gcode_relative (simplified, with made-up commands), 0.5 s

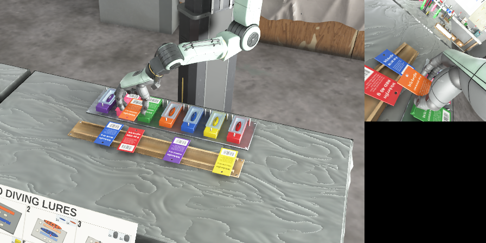R 14 -444 80, -3 -3 -100, -81 -59 4, 56, tips 19 18 149, 31 93 150, 8 93 150, -14 49 77. Base. Camera 1232 -1118 1113, -63 46 -62, 58 82 2

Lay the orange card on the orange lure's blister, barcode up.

G91 G1 X38.0 Y110.4 Z-2.9 A0.0 B0.0 C0.0 S52.3
